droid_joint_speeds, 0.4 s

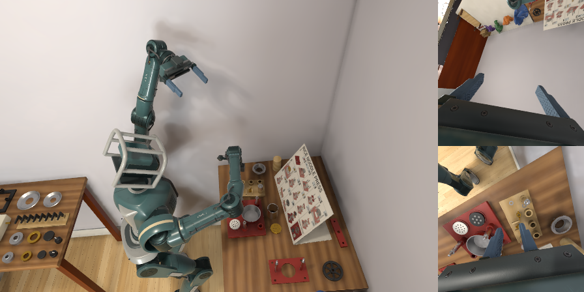R joints 99 5 -97 74 -80 86 -78, 488 34 937, 1 0 -100, 55 83 0, 34. L joints 165 -12 128 24 113 106 155, 346 18 1596, 33 -86 -39, 91 40 -10, 110. Torso joints 341. Base. Camera 174 -845 2212, 18 65 -73, 92 -37 -10

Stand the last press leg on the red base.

[-0.11, -0.45, -0.02, -0.46, -0.03, -0.04, 0.04, 0.69, 0.00, 0.00, 0.00, -0.01, 0.00, 0.00, 0.01, 0.00, 0.000, 0.000, 0.000, 0.000]
